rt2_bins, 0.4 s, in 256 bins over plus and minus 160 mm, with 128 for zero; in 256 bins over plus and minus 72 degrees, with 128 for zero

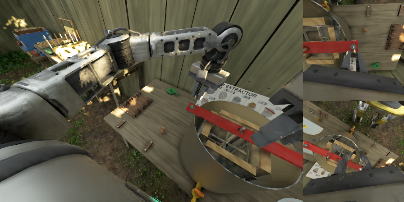R 271 -120 500, 0 0 -100, -51 86 0, 38. L 472 -1 384, 0 1 -100, 45 89 0, 17. Base. Head 26 46. Camera 112 35 668, 62 31 -72, 44 -90 0

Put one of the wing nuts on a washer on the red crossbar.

0 128 128 128 128 128 128 168 129 127 104 127 128 128 255 128 128 128 128 128
